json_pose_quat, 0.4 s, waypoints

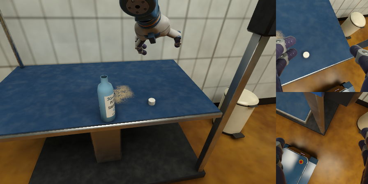R 533 -232 307, 44 25 -86, 47 -88 -2, 126, tips 0 -75 146, 12 74 147, -12 74 147. L 647 228 278, 61 -43 -67, -37 -90 25, 93, tips 0 58 146, 12 -52 147, -12 -52 147. Camera 162 392 441, 81 -16 -57, -18 -98 3
{"right": {"position": [0.533, -0.232, 0.307], "rotation": [0.071, -0.937, -0.231, -0.251], "gripper": 0.126, "thumb": [0.000, -0.075, 0.146], "index": [0.012, 0.074, 0.147], "middle": [-0.012, 0.074, 0.147]}, "left": {"position": [0.647, 0.228, 0.278], "rotation": [0.187, 0.905, -0.127, 0.361], "gripper": 0.093, "thumb": [0.000, 0.058, 0.146], "index": [0.012, -0.052, 0.147], "middle": [-0.012, -0.052, 0.147]}}

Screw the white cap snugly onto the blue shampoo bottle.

{"left": {"position": [0.663, 0.214, 0.229], "rotation": [0.081, 0.954, -0.094, 0.271], "gripper": 0.068, "thumb": [0.000, 0.045, 0.146], "index": [0.012, -0.040, 0.147], "middle": [-0.012, -0.040, 0.147]}}
